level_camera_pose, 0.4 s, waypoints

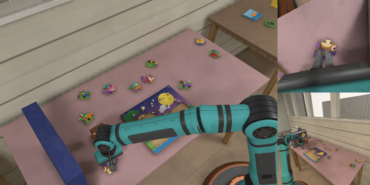R -123 1077 510, 1 100 0, -86 0 -50, 10. Camera 1099, 0 76 66, 100 0 0
R469769378501600500414500450010

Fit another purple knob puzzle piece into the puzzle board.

R471761379500600500413500450000
